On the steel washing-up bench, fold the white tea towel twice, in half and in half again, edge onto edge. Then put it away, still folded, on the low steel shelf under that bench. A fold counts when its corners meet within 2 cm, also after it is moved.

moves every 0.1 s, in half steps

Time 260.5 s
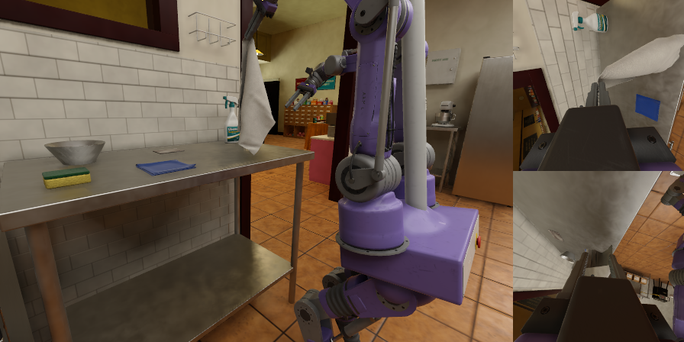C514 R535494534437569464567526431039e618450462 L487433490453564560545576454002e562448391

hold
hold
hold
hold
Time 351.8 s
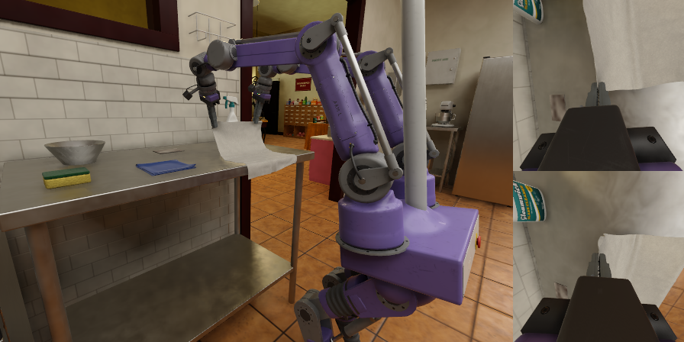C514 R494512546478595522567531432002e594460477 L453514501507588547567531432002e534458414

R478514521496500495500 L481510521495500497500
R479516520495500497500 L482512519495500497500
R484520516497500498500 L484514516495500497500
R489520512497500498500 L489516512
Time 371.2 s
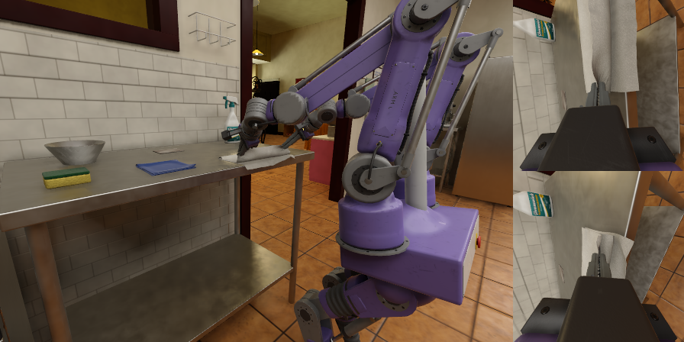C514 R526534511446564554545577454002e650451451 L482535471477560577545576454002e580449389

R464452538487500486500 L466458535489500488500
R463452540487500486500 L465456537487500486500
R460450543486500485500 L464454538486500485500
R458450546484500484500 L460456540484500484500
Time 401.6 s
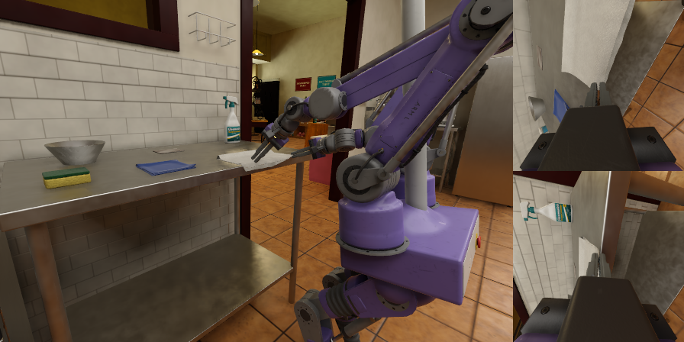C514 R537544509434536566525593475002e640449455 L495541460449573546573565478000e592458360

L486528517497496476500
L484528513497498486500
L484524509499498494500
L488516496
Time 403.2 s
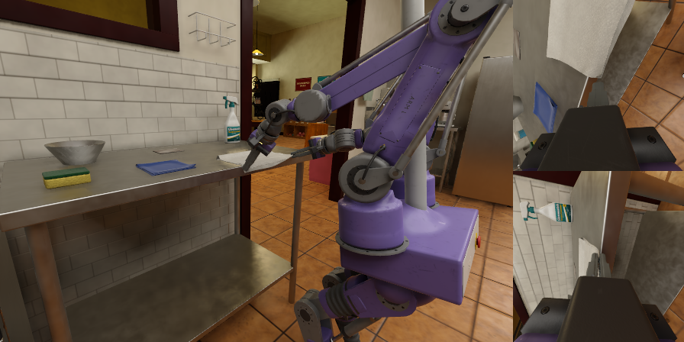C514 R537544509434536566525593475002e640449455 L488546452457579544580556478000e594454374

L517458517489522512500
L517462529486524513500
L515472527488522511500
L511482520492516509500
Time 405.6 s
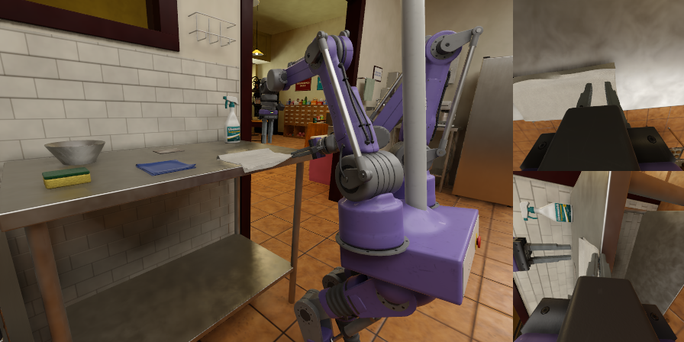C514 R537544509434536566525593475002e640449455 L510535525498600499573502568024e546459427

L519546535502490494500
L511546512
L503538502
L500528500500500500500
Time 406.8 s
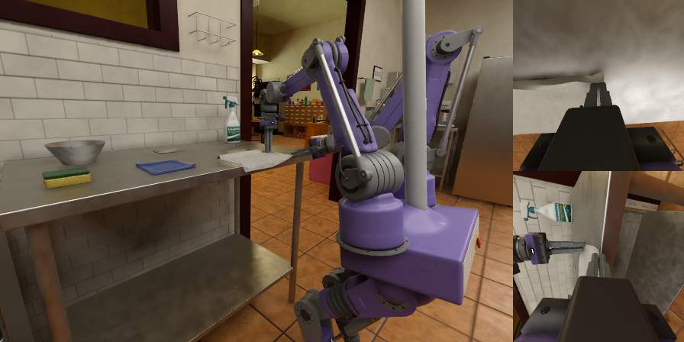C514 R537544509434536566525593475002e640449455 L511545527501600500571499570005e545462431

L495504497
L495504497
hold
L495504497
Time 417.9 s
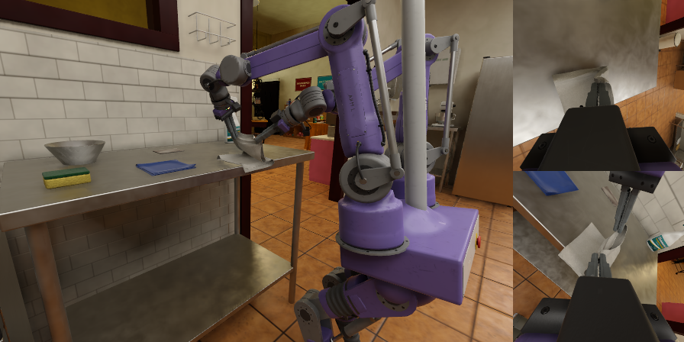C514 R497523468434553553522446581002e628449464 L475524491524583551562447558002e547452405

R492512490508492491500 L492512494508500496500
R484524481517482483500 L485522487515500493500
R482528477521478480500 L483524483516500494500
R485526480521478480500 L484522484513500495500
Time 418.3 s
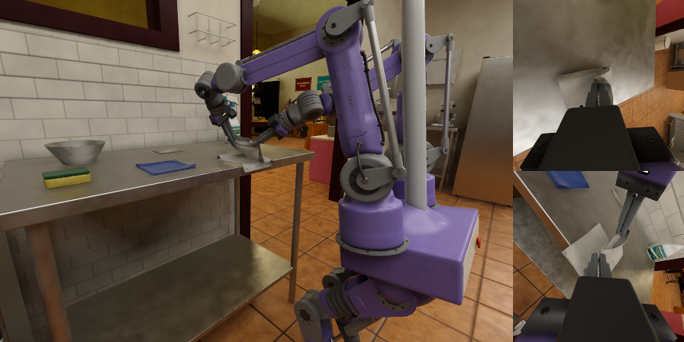C514 R495526466434554552510438578002e623449463 L473527489527578556560441554002e545452405

R488524482521478480500 L488522489513500495500
R489524485521478480500 L487522491513500495500
R490526486521480480500 L488520489511500495500
R490524486519480479500 L490520490511500495500
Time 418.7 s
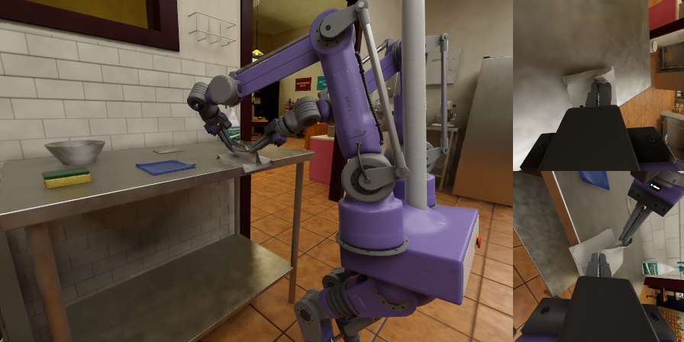C514 R492532462433555550489426566002e617450461 L471532486530571564557433548002e541454406

R492522487520478482500 L493518493509500497500
R494522491520478482500 L493518495509500497500
R494524491521480480500 L493518495509502497500
R492524490521480483500 L493518495507502497500
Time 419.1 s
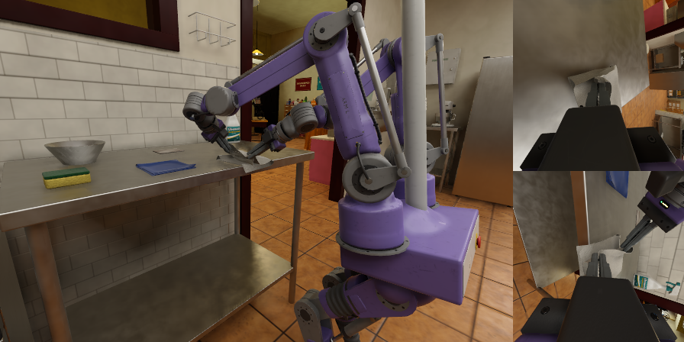C514 R490538460434557548466419548002e612450460 L469536484532565569556428541002e537455407

R494524491519482486500 L493516495504500498500
R497520493515484489500 L495510497504500498500
R501512496508490491500 L498506499
R499506497503496495500 L499504502503500499500
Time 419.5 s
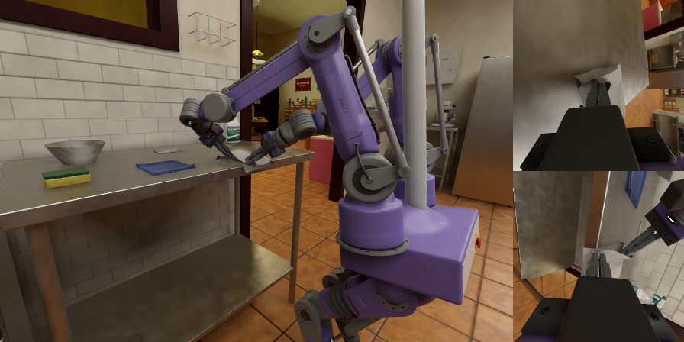C514 R489542459433557548454418534002e609451459 L468539483534563570555426539002e535456408

R501504498501498498500 L499502502
hold
hold
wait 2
L497500501500498500510
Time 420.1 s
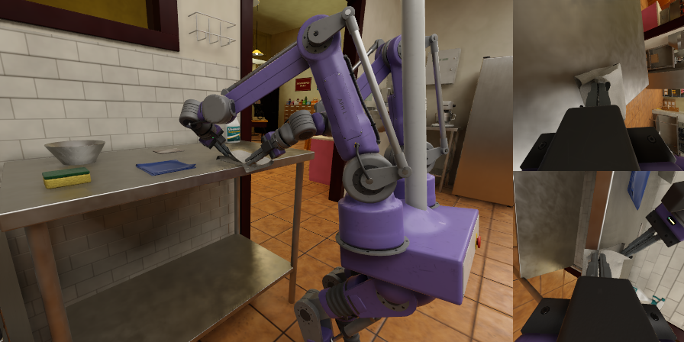C514 R489542458433557548453418533002e608451459 L468539483534562571555426539002e534456408

L496500502500498500508
L494500501
L494498498
L490498490
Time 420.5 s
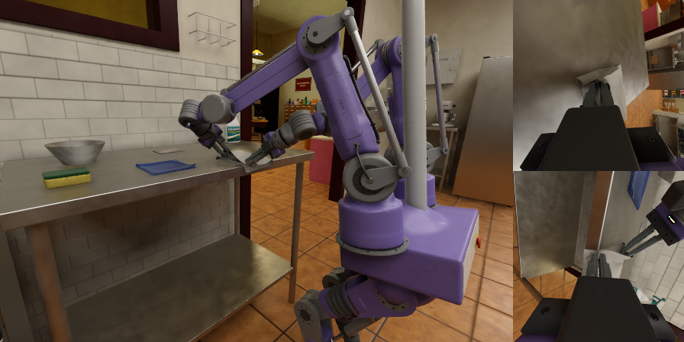C514 R489542458433557547453418533002e608451459 L467539483533562571555426539010e534456408

L484496484
L479496481
L478494480
L478490475500500500503
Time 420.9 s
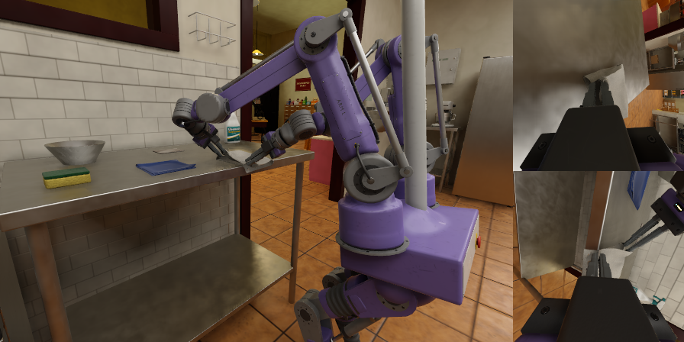C514 R489542458433557547454418533002e609451459 L463538479533562571554426539010e532457407

L479486471500500500504
L484484467
L490482466
L495486475
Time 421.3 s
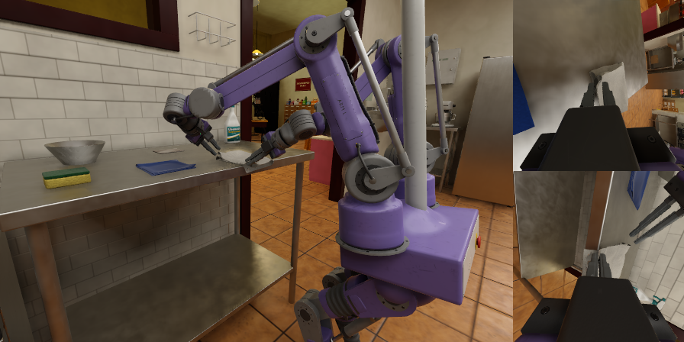C514 R489542458433557547454418533002e609451459 L459535472533562571554426539014e532457406

L497494486
hold
hold
hold
R500506500
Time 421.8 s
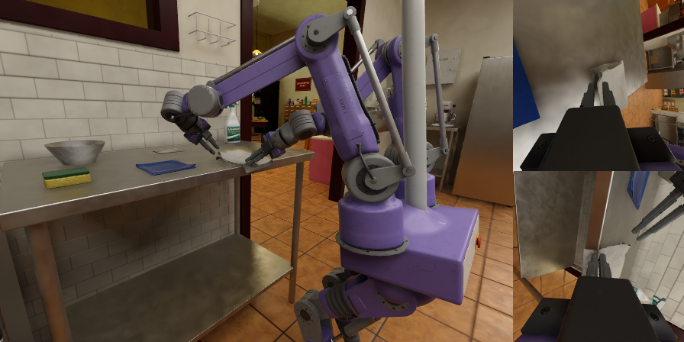C514 R489542458433557547454418533002e609451459 L459534470533562571555426539014e532457405

R502510501500500500510
R498504503
R497496505
R499496502
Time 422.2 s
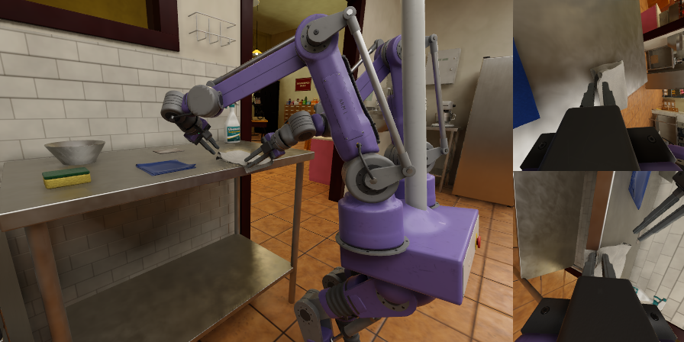C514 R489543459433557547454418533012e608451459 L459534470533562571554426539014e532457405

R502498497
R507502493
R512502489
R517500485
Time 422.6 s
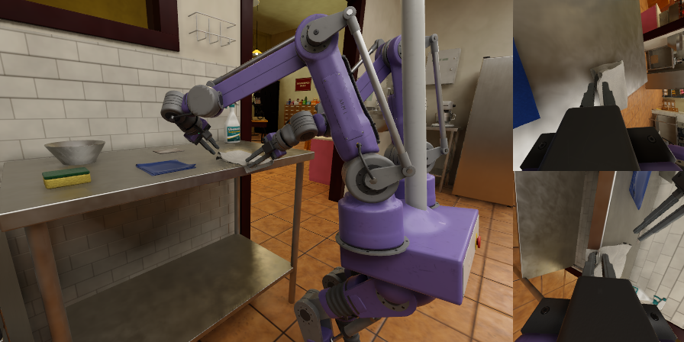C514 R490543458433557547454418533012e609451459 L459534470533562571554426539014e532457405

R520500485500500500503
R524496490
R529490496501500498506
R530488506
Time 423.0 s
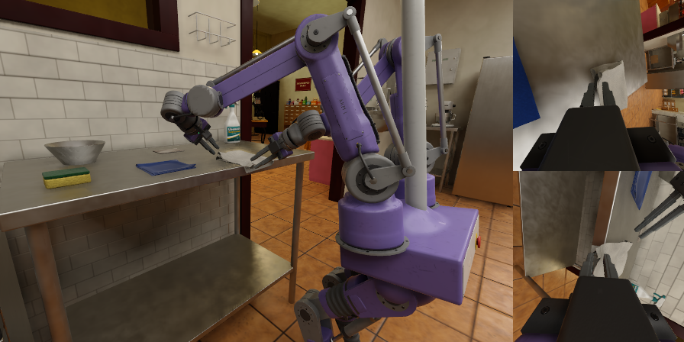C514 R496542455433557548453418533018e613450460 L459534470533562571554426539014e532457405

R527488514500500500500
R518490513
R510494507
hold
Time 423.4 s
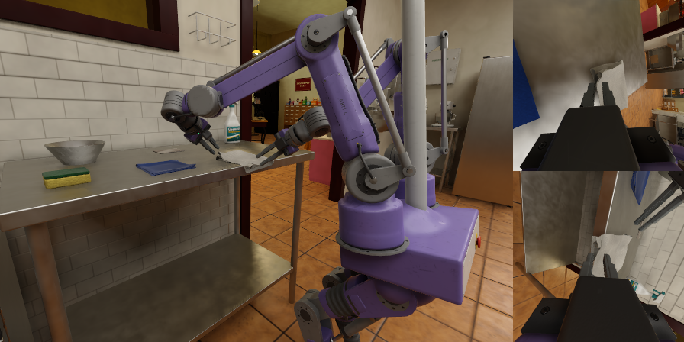C514 R500540457433557547453418533018e618449462 L459534470533562571554426539014e532457405

hold
hold
R503498502 L516488509488500506507
R507496507500500500503 L533478516478500514514
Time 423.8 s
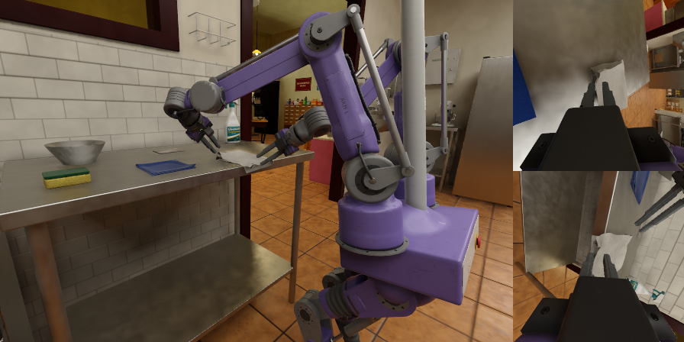C514 R500540458433557548453418533018e619449462 L461532471531567567557430543021e534456405

R510496510 L545478519473498518500
R510496510500500500504 L543484518472498519507
R508498510 L541490519472498519500
R508498510 L539494517472498519508
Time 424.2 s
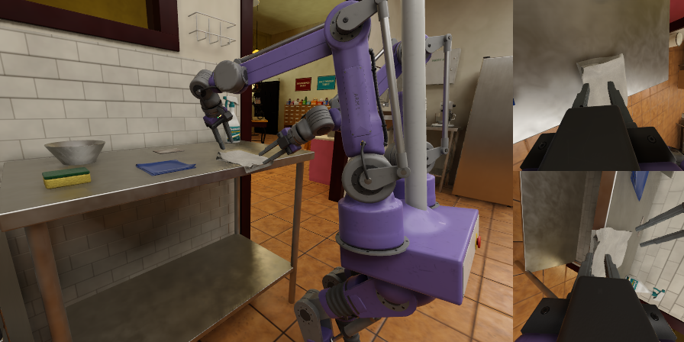C514 R502539460433557548453418533022e622449463 L469529475521582554564447555034e549451403

R509498511 L539498517472498519500
R511500512500500500503 L539504517472498519506
R509500511 L537512516470498518500
R509500511 L535518517470500518506
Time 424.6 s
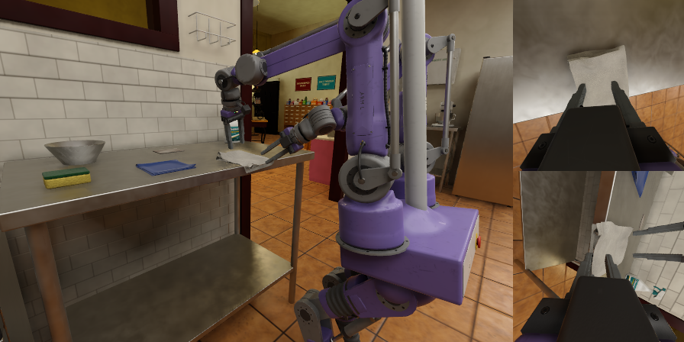C514 R504539462433557548453418533025e625449464 L478530478507594534569470566048e557449399

R508500513 L532524517472500519500
R508500513 L531528514472498519508
R509500511 L528532512476498517500
R509500511500500500503 L522534510482498512500
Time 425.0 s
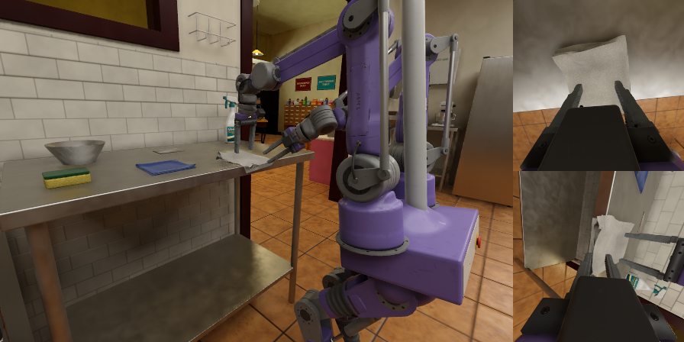C514 R507539465433557547453418533025e628449464 L485537482492599513571497570062e557449398

R506502512 L512532504491500506500
R506502509 L504528501496500502500
R504502505 L501524498
R502502504 L500522500
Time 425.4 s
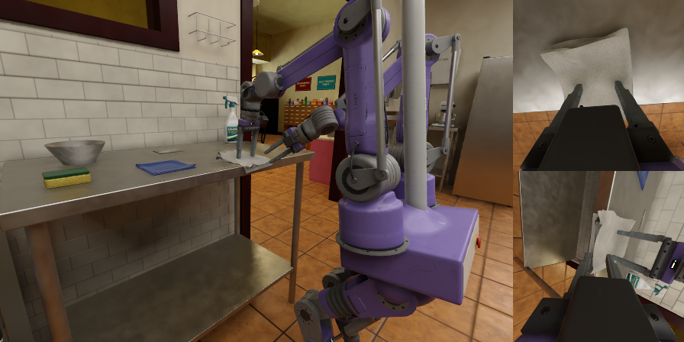C514 R508539467433557548453418533028e630449464 L486543482490599510571500570062e556449400

L500516500
L499508502
R500500500 L493502507
L485500514
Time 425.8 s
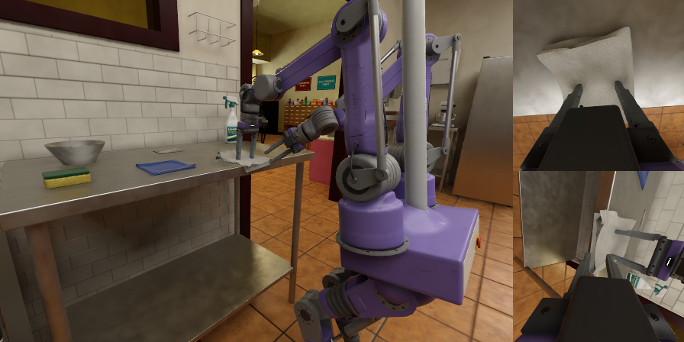C514 R508539467433557548453418533028e630449464 L486545483490599510571500570062e554450401

L483502517
L483502517
L483500517
L484500516
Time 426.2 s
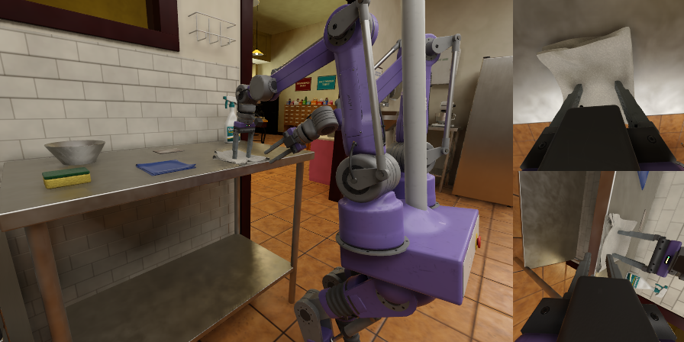C514 R508539467433557548453418533028e630449464 L482545487490599510571500570062e551451405

L490498510
L498494503
R500500500 L501484498
L502474497
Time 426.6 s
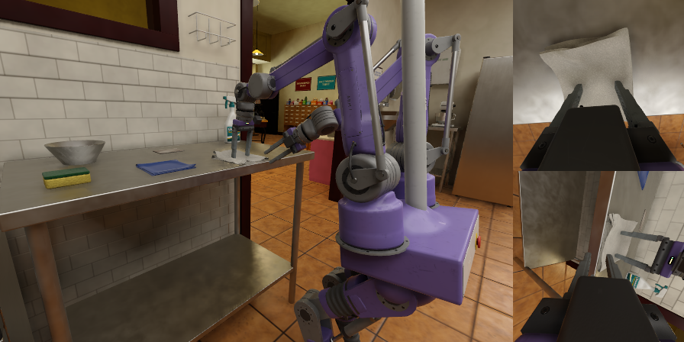C514 R508539467433557548453418533028e630449464 L481542488490599510571500570062e551451405

L502472497
L501474498
L501482498
L501492498
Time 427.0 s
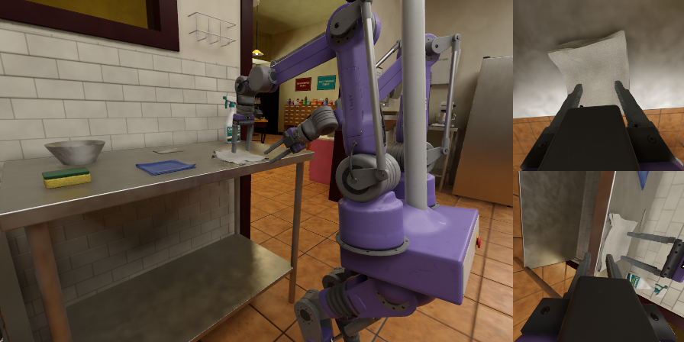C514 R508539467433557548453418533028e630449464 L481538487490599510571500570062e552451404

hold
hold
L499516502
L498530503
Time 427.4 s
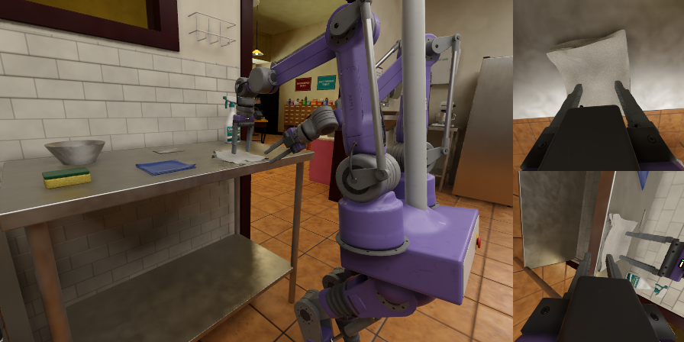C514 R508539467433557548453418533028e630449464 L481540487490599510571500570062e552451404

L499532502
L500528500
L500518500
L501508498
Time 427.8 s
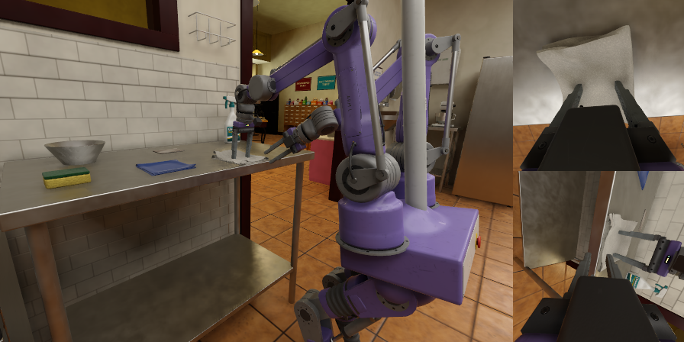C514 R508539467433557548453418533028e630449464 L481545488490599510571500570062e551451405

L507502493
L514500487
L516500484
L517502483
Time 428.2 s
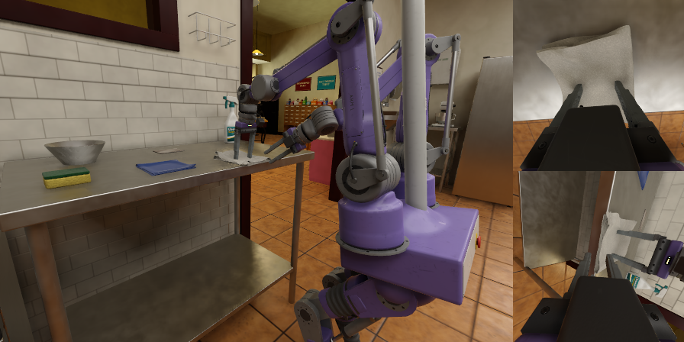C514 R508539467433557548453418533028e630449464 L483545485490599510571500570062e553450403

L517502483
L516500484
L510498490
L502494497
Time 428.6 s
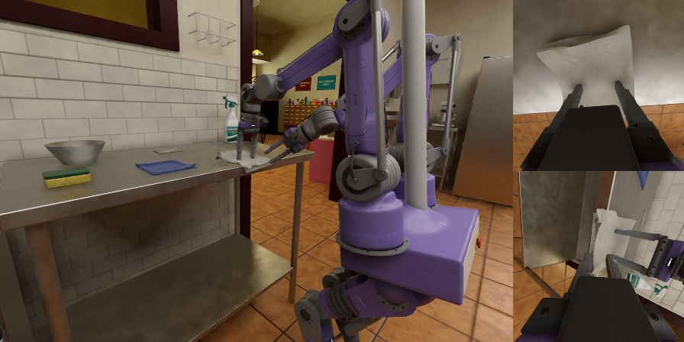C514 R508539467433557548453418533028e630449464 L487544482490599510571500570062e555450400

R502500504 L499478497
R505498506500500500504 L500462493500502500496
R510500507499500502500 L500458483501508506500
R513502506498500503507 L496464471503518514493
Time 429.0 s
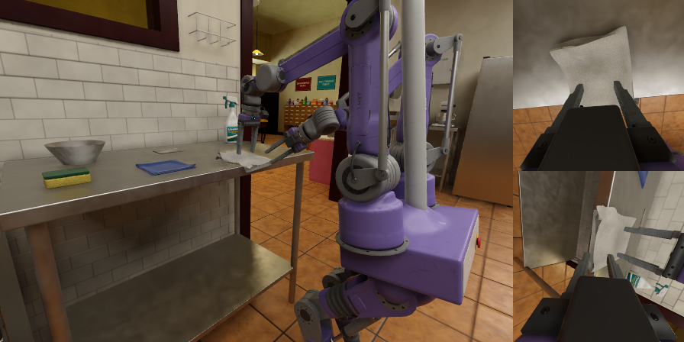C514 R509539469433557547454418534035e631449464 L486537479488599511574502567055e558449397

R513504506497498505500 L495474462505532525500
R511504505497496505500 L494482459505542535500
R511504505497496505500 L497488462505548538500
R509504504497498508504 L498490464505550538495
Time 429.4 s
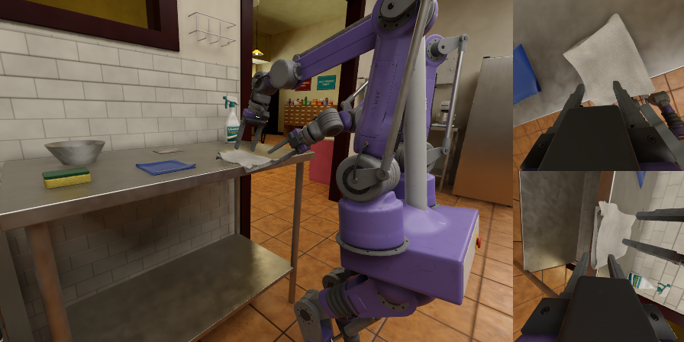C514 R512540470429556544456417535039e635450465 L485533471469592522589521540050e570449383

R508506503497498508500 L497492466505548538500
R507506505497496505500 L500494466505548538500
R507504505497496505500 L504496466506548541500
R505504503497498505503 L508498464506548541496
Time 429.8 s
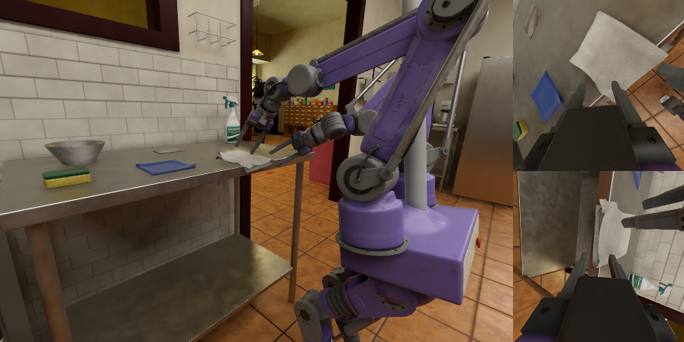C514 R513541471426553541459416536039e638450464 L486532464456581538589543512050e585453371

R505504503497498505500 L510504465505546535500
R503504502498498506500 L511508466504544532500
R502504504498498506500 L513512470503544534500
R502502504498498506500 L515516471503542534500
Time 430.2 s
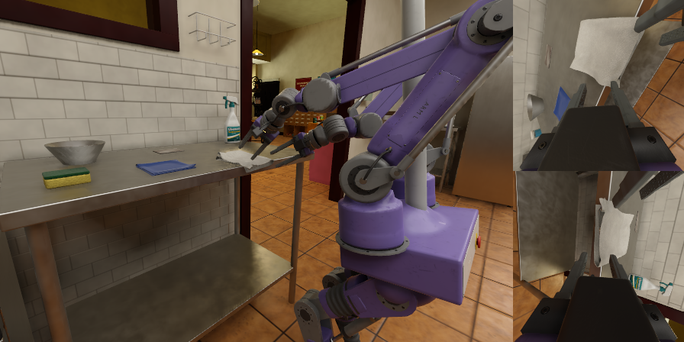C514 R514542471423551539463415537042e638450464 L489534456452566558572567483046e602459370

R503502502499498504500 L518520474504542532500
R502504501501498503500 L522528479505546535497
R501504503501500503500 L523534484505546535500
R499504504501500503500 L523536492504536529500
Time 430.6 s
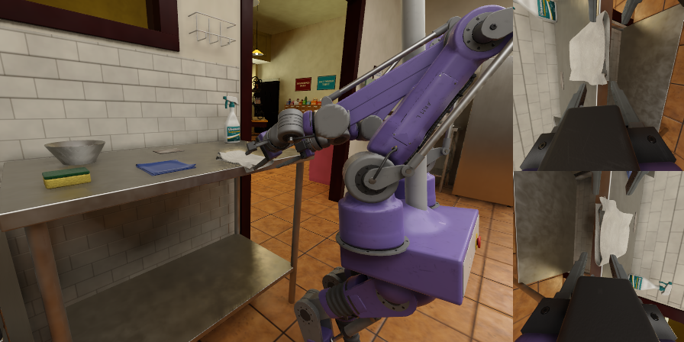C514 R514543472421548538465414536042e638450463 L493540451459552575545583468043e607459384

R499502502502500501500 L518530498504526519500
L513520499500516510500
R500502500 L506510499499508504500
hold
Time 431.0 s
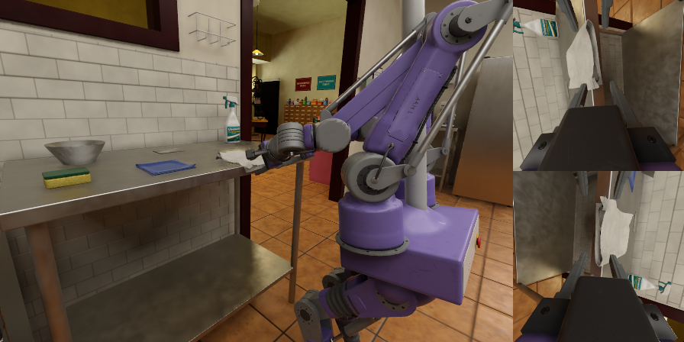C514 R514543472421548539465413536042e637449463 L496544451463548580535587465043e599455390

hold
R488510514505500503513 L485514519503500502520
R473520528507500507518 L470526536507500507527
R463518533505500506500 L461522546505500506500
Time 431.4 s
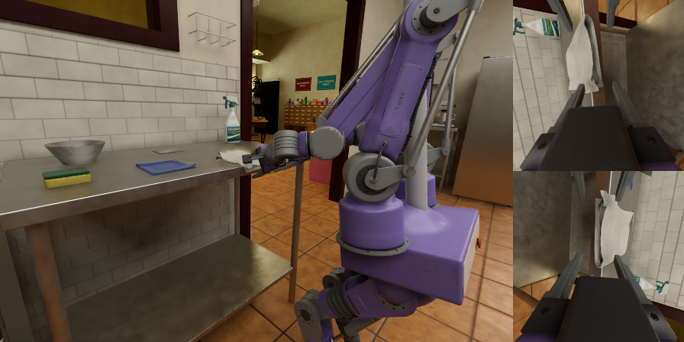C514 R510546476420544540468411533060e629449462 L491548456461544581532589468060e585451392

R466510532505500503500 L465512547504500505500
R476502527503500502500 L477504537
R481500521 L482500526
R486496513 L488496514
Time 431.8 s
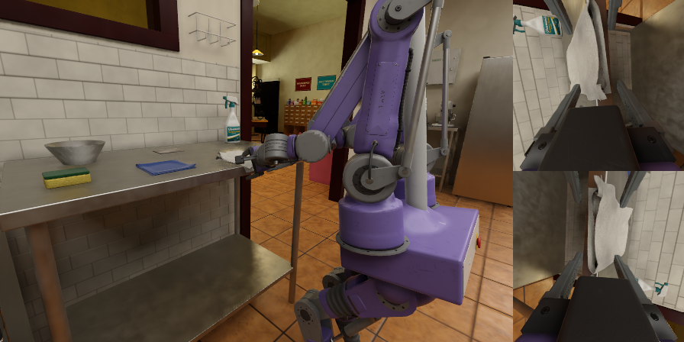C514 R505547481419542541469410531060e621449462 L486548464461542582531590469070e570448394

R494494505 L494494505
R499490502 L500490500
R500488500500500500496 L501486498500500500496
R501488498 L503486495
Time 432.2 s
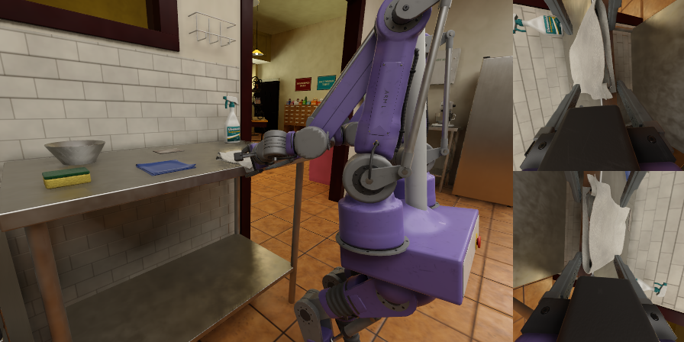C514 R504544482419542541469410531060e623449462 L486546464461542582531590468066e573449393

R505490496500500500490 L507488493500500500488
R505492496 L508488491
R505492496502500501494 L508488491500500500490
R503492495 L507488493
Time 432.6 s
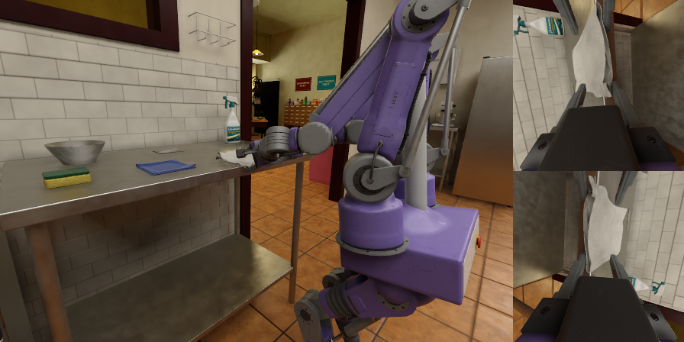C514 R505543481419542541469410531044e626449462 L488543462461542582531590468048e580450390

R503494495500500500492 L506488495502500501490
R502496497 L505490496
R502498497500500500494 L503494495500500500492
hold
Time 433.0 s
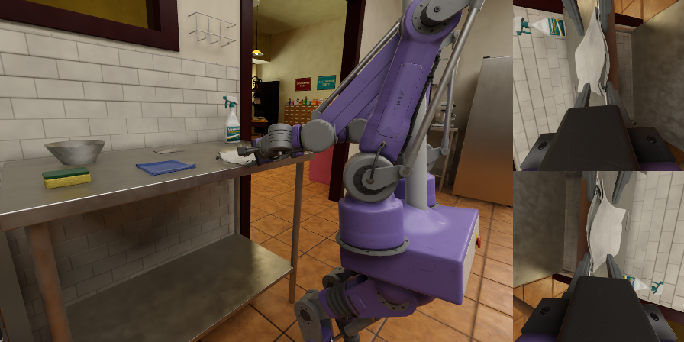C514 R506542480419542541469410531030e628449462 L489542461461542582531590469030e585451389

R501500498 L501502498
hold
hold
hold
R501504498500500500490 L501504498500500500490
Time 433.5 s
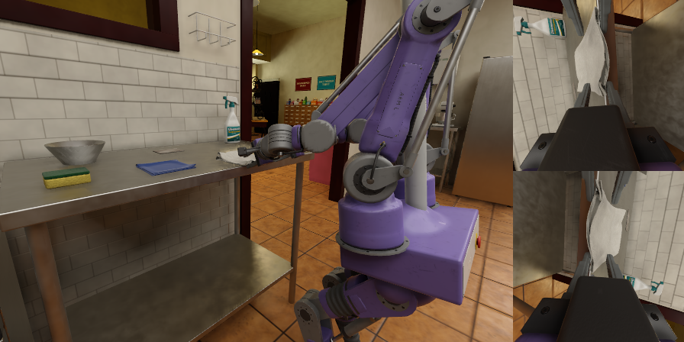C514 R506542480419542541469410531030e628449462 L489542461461542582531590469030e585451389

R504508498500500500480 L502508497500500500480
R504508498 L502508497
R502506497500500500486 L501506498500500500470
R502508497 L504506498
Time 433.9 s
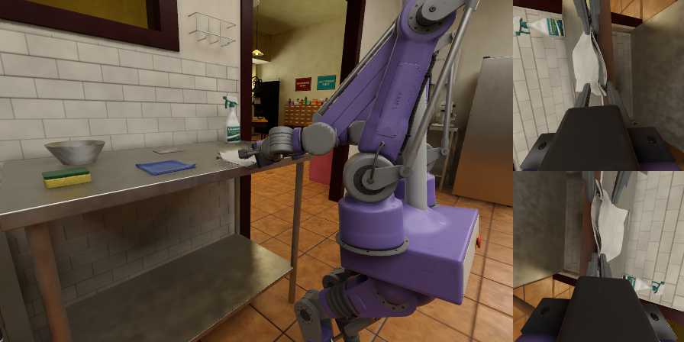C514 R507543479419542541469410531004e626449462 L489544460461542582530590469030e584450390

R504508498 L504506498
L501504498
R500498500
L500498500
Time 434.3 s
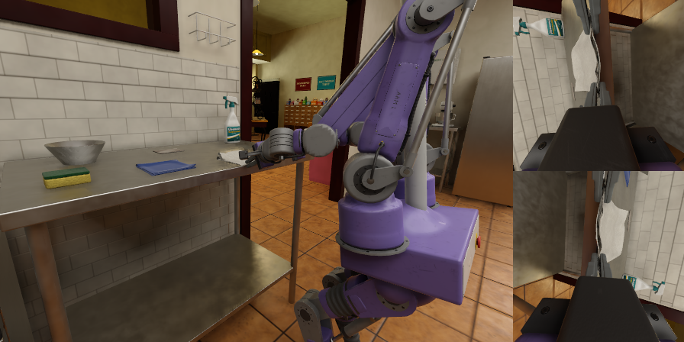C514 R507544479419542541469410531004e626449462 L490544460461542582531590469005e583450390

R499494502498500499500 L499494502499500497500
R499480502492500494500 L497480501493500493500
R499466502486500488500 L497466501486500488500
R503458499486500485500 L503456499486500485500
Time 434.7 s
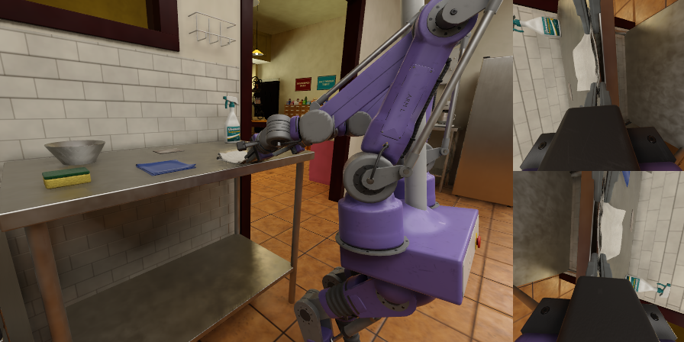C514 R507539479422550538464415537004e635449461 L489539460464550579536585462005e592452387

R504452498486500485500 L504452498486498485500
R502444497484500484500 L502444497484500484500
R503436495483500483500 L503436495483500483500
R507432493481500482500 L506432495481500482500
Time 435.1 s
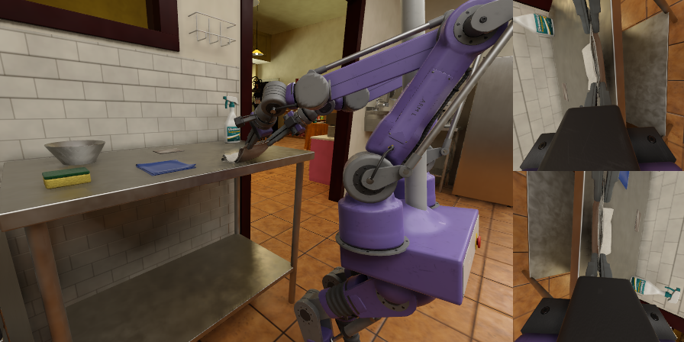C514 R508526478429564531453425547004e648451461 L490526459471564571547574452005e602457382

R508432491479500481500 L508432491482500480500
R511434488478500480500 L511434488479500478500
R515436486477500477500 L513436485475500476500
R520440482475500476500 L519440479474500475500
